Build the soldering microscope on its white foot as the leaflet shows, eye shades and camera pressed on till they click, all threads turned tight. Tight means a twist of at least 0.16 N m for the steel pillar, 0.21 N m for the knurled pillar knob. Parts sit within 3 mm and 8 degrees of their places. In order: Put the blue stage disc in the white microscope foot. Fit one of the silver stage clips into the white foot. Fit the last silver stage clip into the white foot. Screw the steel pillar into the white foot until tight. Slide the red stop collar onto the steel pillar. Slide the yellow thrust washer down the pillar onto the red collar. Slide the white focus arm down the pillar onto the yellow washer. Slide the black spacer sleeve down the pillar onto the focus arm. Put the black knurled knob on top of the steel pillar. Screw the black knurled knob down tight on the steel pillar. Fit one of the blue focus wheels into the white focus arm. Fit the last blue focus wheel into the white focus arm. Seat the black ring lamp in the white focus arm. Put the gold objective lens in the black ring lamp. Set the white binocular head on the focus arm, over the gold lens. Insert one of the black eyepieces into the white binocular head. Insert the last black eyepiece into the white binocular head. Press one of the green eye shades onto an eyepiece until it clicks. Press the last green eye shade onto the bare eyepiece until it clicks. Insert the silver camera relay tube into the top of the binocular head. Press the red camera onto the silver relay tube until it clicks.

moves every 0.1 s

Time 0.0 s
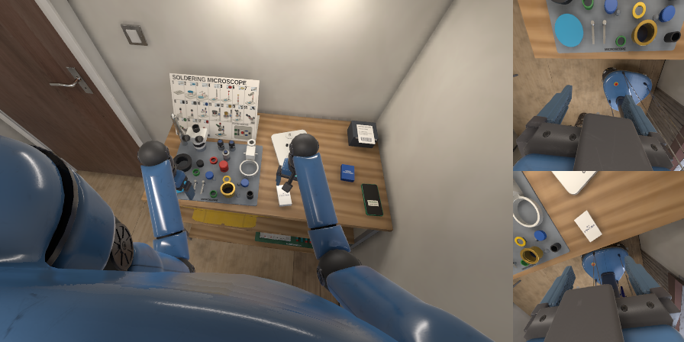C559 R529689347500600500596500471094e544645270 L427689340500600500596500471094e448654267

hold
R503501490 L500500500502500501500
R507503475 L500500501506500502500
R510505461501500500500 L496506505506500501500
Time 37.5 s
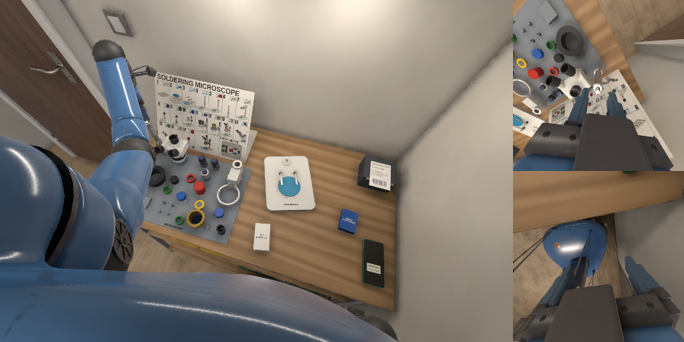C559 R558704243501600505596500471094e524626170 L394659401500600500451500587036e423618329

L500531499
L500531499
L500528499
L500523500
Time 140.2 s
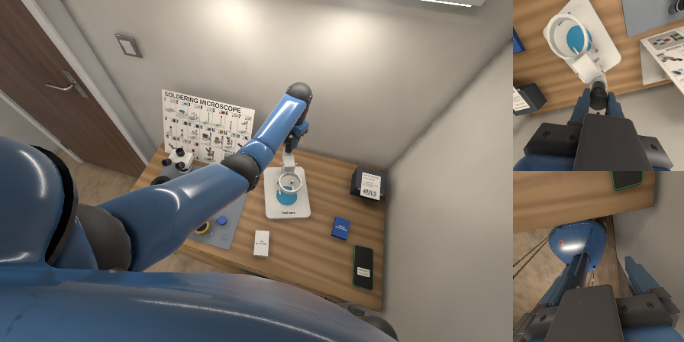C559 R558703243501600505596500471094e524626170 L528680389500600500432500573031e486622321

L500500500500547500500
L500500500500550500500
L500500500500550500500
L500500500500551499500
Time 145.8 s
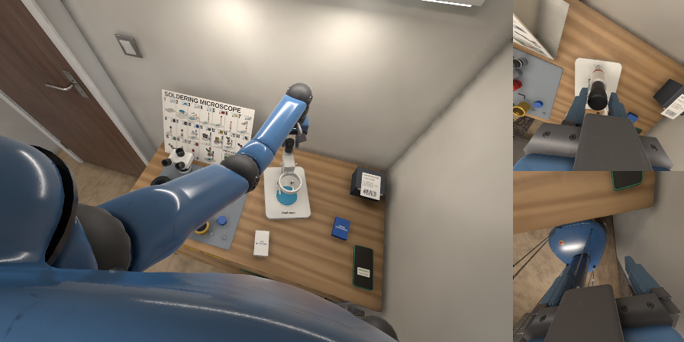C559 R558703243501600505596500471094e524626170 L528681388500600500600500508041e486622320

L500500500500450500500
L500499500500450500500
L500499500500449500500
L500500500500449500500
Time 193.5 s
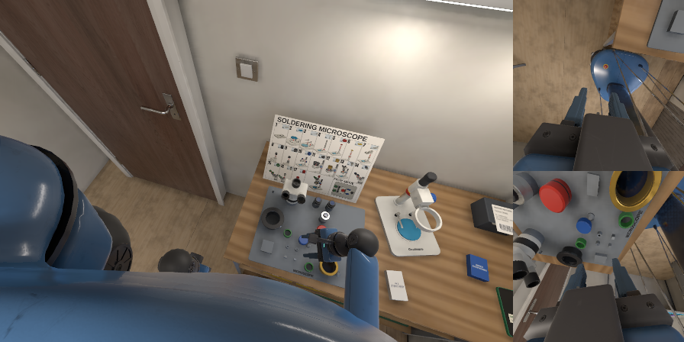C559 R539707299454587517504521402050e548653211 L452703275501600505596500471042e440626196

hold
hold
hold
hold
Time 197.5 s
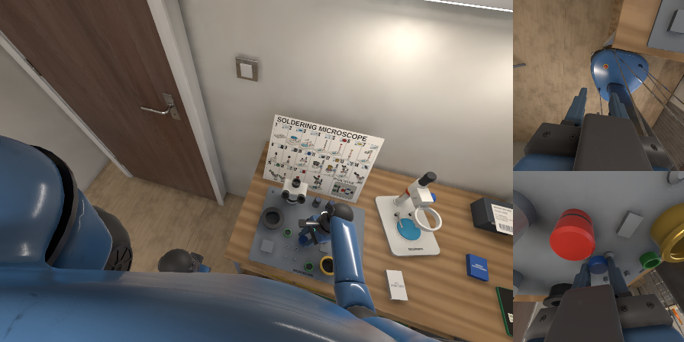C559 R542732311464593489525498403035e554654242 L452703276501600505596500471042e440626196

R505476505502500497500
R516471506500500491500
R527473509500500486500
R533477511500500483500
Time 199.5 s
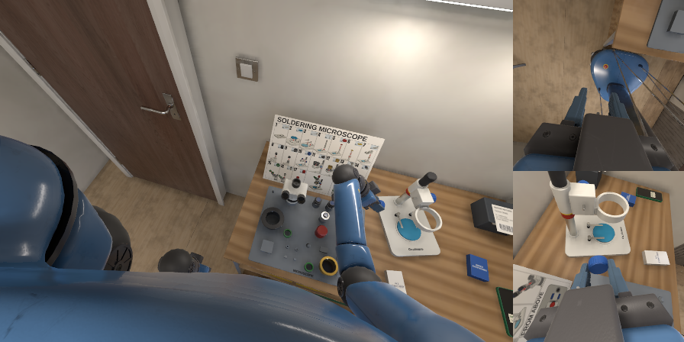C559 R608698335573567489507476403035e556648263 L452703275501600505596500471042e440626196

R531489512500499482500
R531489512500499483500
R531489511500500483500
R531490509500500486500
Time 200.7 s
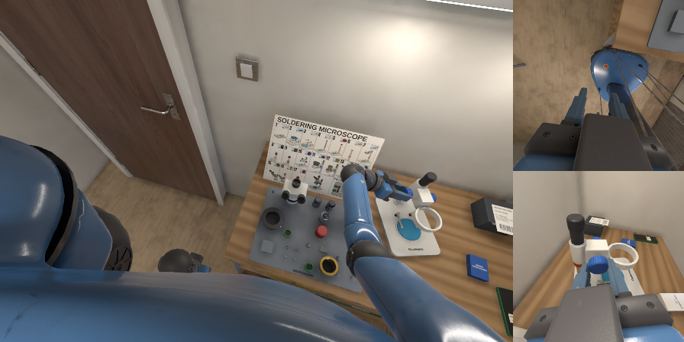C559 R630691342592536489498475403035e562642275 L452703275501600505596500471042e440626196

R506508498
R511516496
R512516496499499500500
R510512498
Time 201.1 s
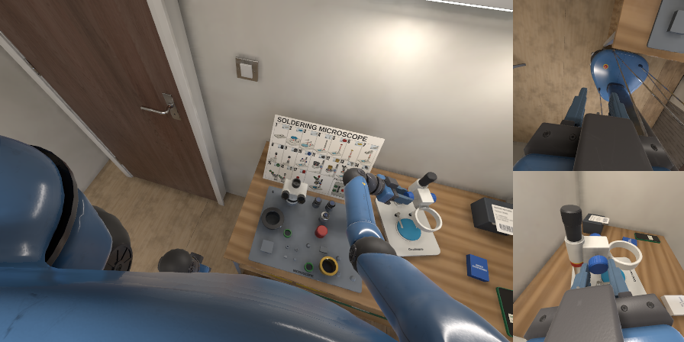C559 R634696341593536489499474404035e563641277 L452703275501600505596500471042e440626195

R507506499
R504502500
R504500500
R505499500
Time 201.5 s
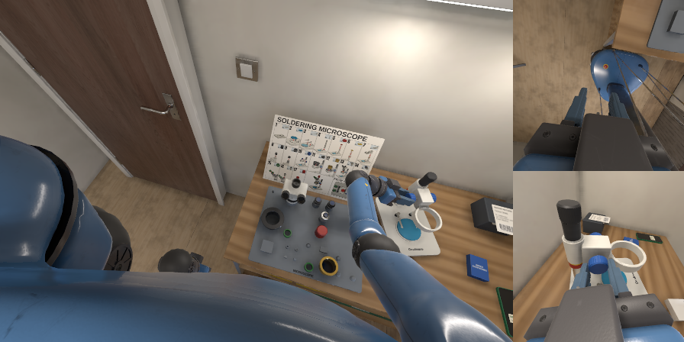C559 R637698341593536489499474404035e565639278 L452703275501600505596500471042e440626195

R506500500
R506500500
R506500500
R505500500
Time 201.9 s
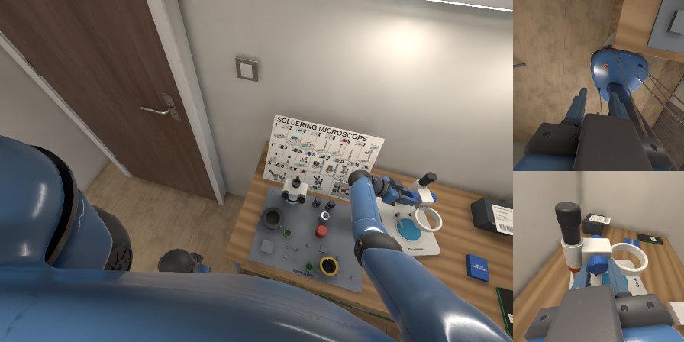C559 R639698341593536489499474404035e566639279 L452703275501600505596500471042e440626195

hold
hold
R500500500
hold
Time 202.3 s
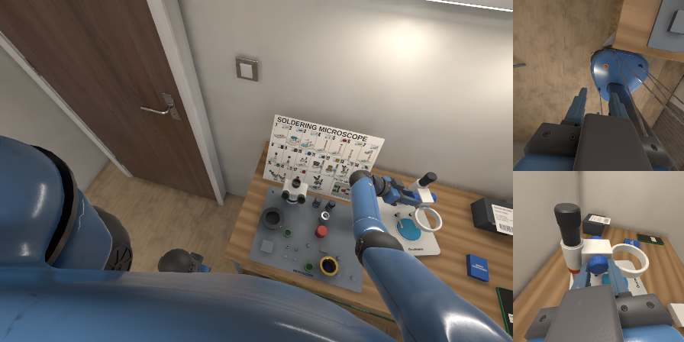C559 R640698341593536489499474404035e567638279 L452703275501600505596500471042e440626195

hold
R500500500500500500511
hold
hold
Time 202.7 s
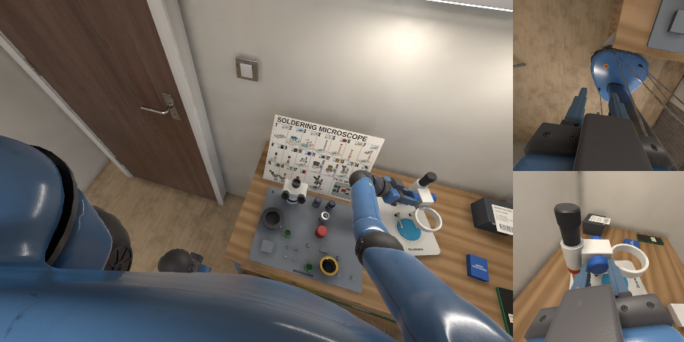C559 R640698341593536489499474404035e566638279 L452703275501600505596500471042e440626196

hold
hold
hold
hold
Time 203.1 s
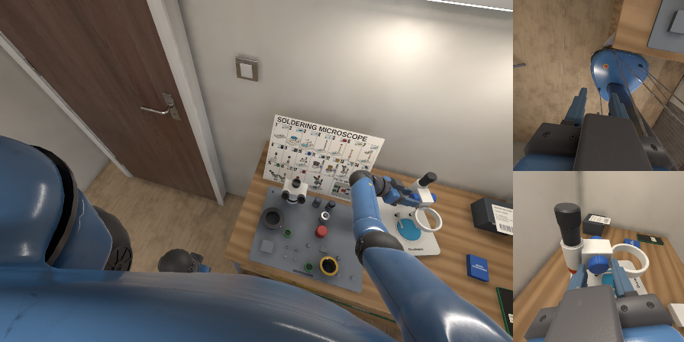C559 R640698341593536489499474404046e566638279 L452703275501600505596500471042e440626195

hold
hold
hold
hold
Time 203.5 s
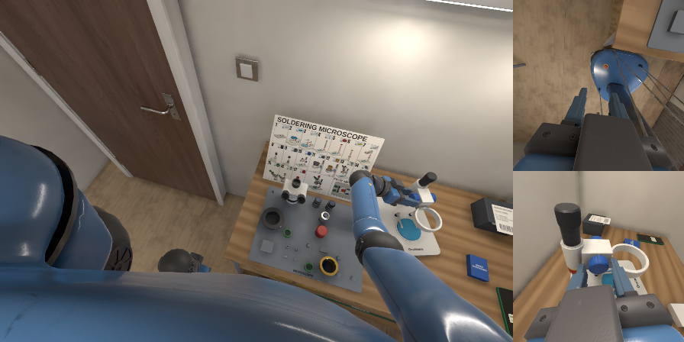C559 R640698341593536489499474404046e566638279 L452703275501600505596500471042e440626195

hold
hold
hold
hold
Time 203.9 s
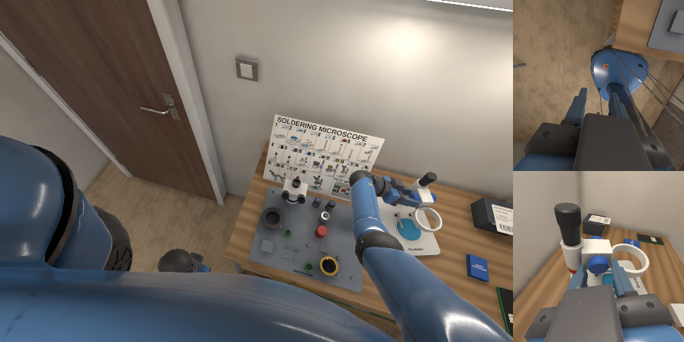C559 R640698341593536489499474404046e566638279 L452703275501600505596500471042e440626195

hold
hold
hold
hold
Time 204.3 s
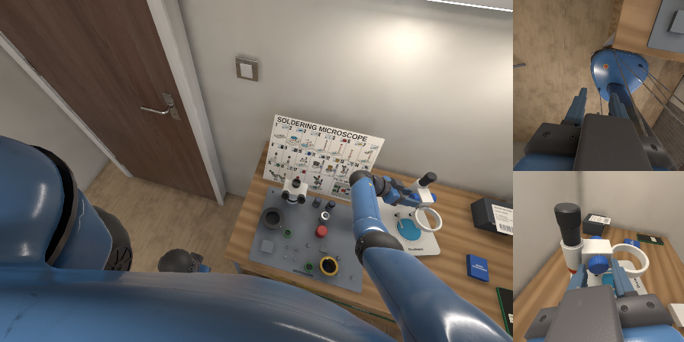C559 R640698341593536489499474404046e566638279 L452703275501600505596500471042e440626195

hold
hold
hold
hold
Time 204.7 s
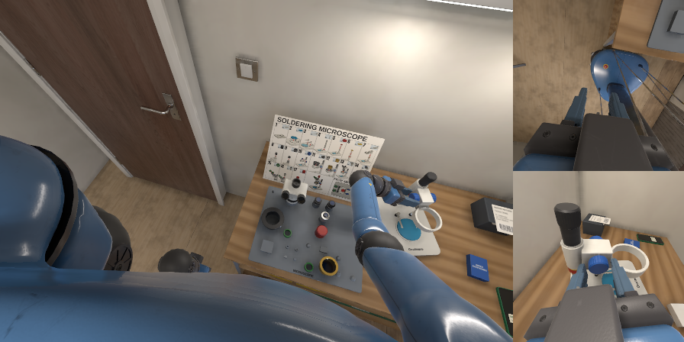C559 R640698341593536489499474404046e566638279 L452703275501600505596500471042e440626195

hold
hold
hold
hold
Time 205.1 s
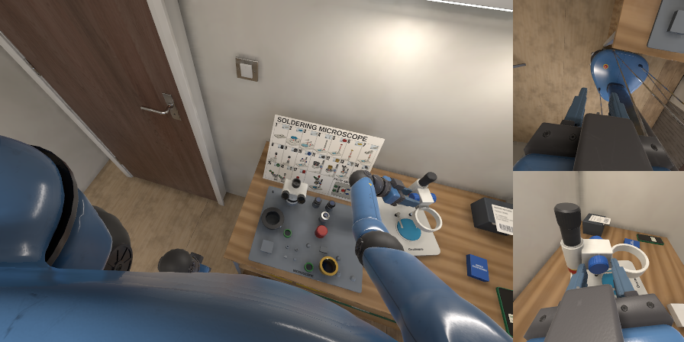C559 R640698341593536489499474404046e566638279 L452703275501600505596500471042e440626195

hold
hold
hold
hold
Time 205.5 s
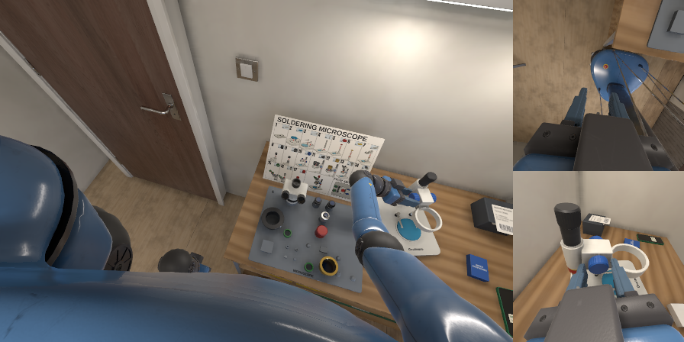C559 R640698341593536489499474404046e566638279 L452703275501600505596500471042e440626195

hold
hold
hold
hold
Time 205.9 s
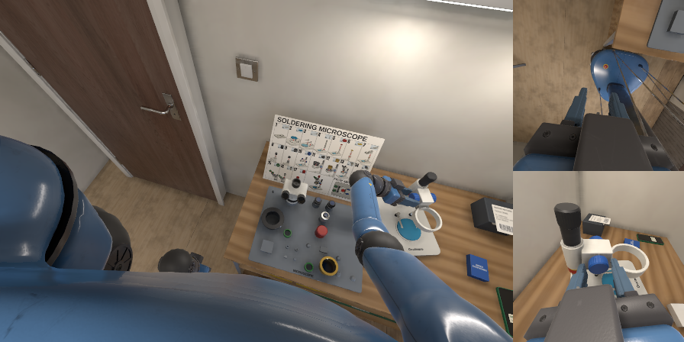C559 R640698341593536489499474404046e566638279 L452703275501600505596500471042e440626195

hold
hold
hold
hold
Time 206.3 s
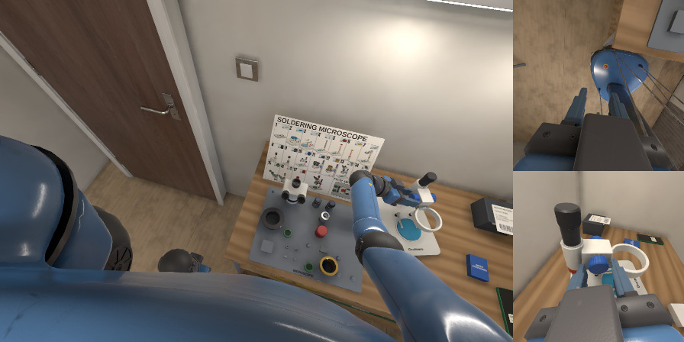C559 R640698341593536489499474404046e566638279 L452703275501600505596500471042e440626195

hold
hold
hold
hold
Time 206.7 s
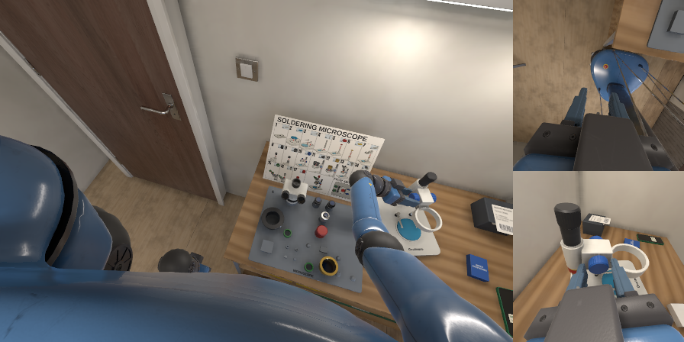C559 R640698341593536489499474404046e566638279 L452703275501600505596500471042e440626195

hold
hold
hold
hold
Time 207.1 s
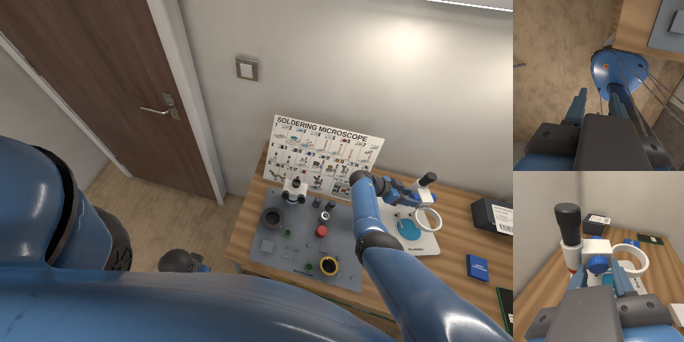C559 R640698341593536489499474404046e566638279 L452703275501600505596500471042e440626195

hold
hold
hold
hold
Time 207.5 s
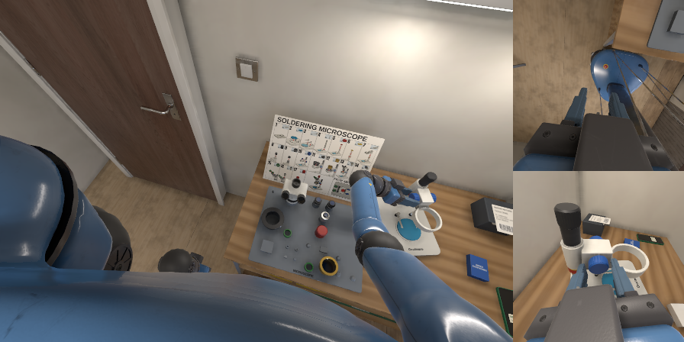C559 R640698341593536489499474404046e566638279 L452703275501600505596500471042e440626195

hold
hold
hold
hold
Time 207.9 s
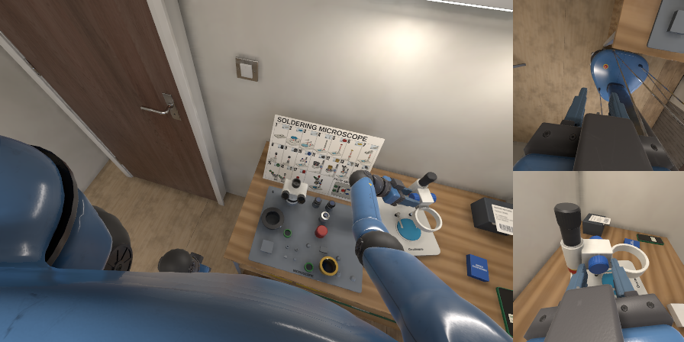C559 R640698341593536489499474404046e566638279 L452703275501600505596500471042e440626195

hold
hold
hold
hold
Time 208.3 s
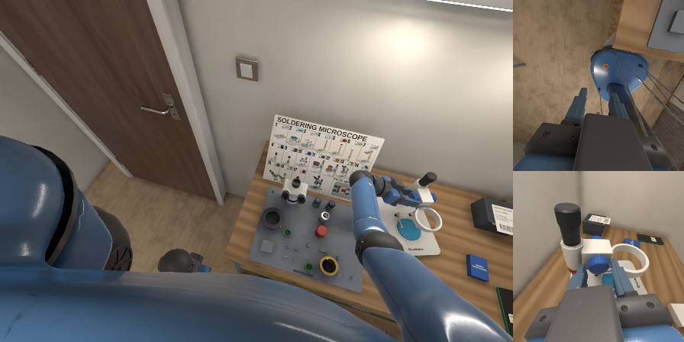C559 R640698341593536489499474404046e566638279 L452703275501600505596500471042e440626195

hold
hold
hold
hold
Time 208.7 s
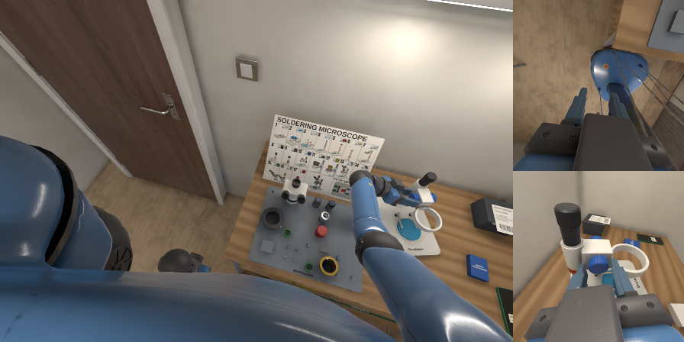C559 R640698341593536489499474404046e566638279 L452703275501600505596500471042e440626195

R486500499
R469500498500499501504
R458502495499496505500
R453504492497494509509
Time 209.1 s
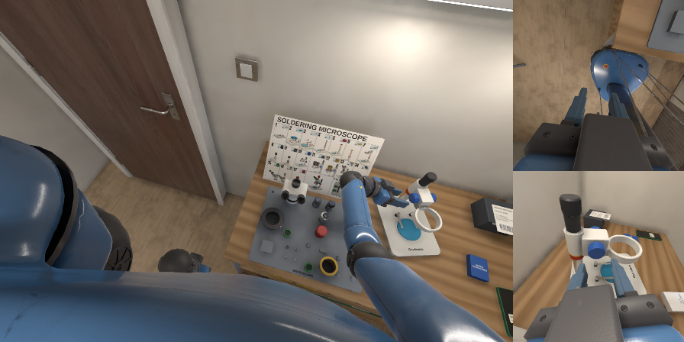C559 R628699339591540492503473404046e560644272 L452703275501600505596500471042e440626195

R450505489496492512500
R448506488495491514504
R448507488495491514500
R448506489495491514505
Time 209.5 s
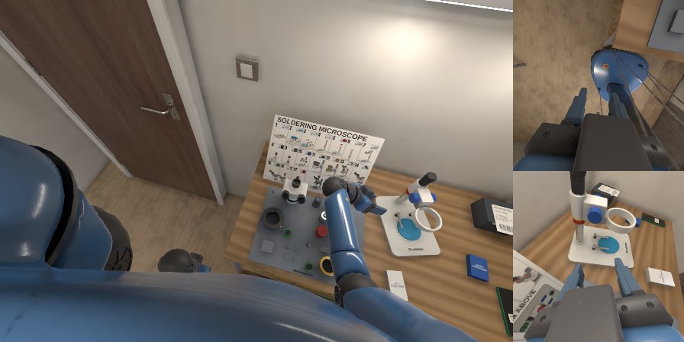C559 R605701335582557500521469407059e554651257 L452703276501600505596500471042e440626196

R448506488495491515500
R447507488495491515504
R447507488495491514500
R447506488495491514505
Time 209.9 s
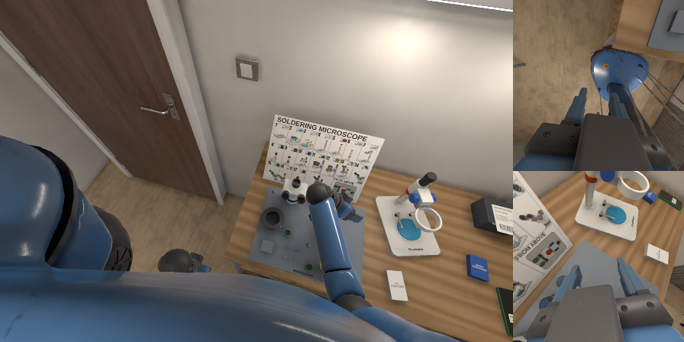C559 R581704329567574506541469414068e551653246 L452703275501600505596500471042e440626195

R446506487495491515500
R446506488495491515505
R447507490495491515500
R447509492495491515504
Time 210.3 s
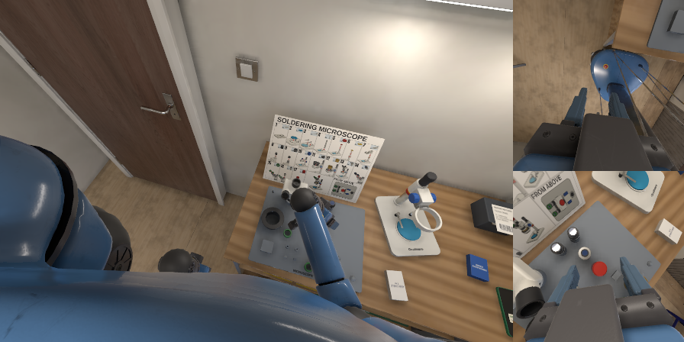C559 R557707323549587509560474424078e549654241 L452703275501600505596500471042e440626196

R447511495495491515500
R447512498495491515505
R448514501494491516500
R449516505494491516505
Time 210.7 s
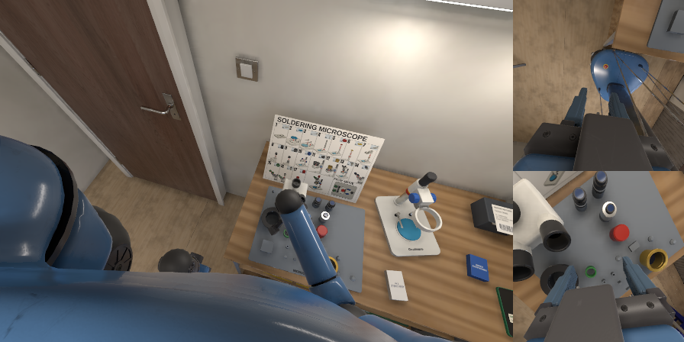C559 R534712322527596507574484435087e547653243 L452703275501600505596500471042e440626196

R451517508495490516500
R453518509496491515500
R460521508496493513500
R470521507497494510500
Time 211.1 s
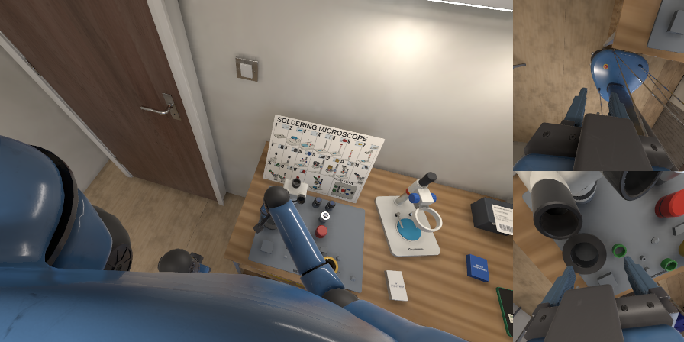C559 R514720324506600501585496447092e543651251 L452703275501600505596500471042e440626195

R484513504
hold
R500500500500500501500
hold
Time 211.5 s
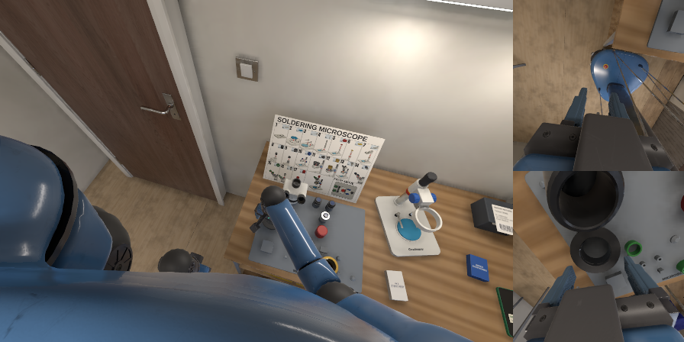C559 R510724325501600500586499450092e542651253 L452703275501600505596500471042e440626195

hold
hold
hold
hold
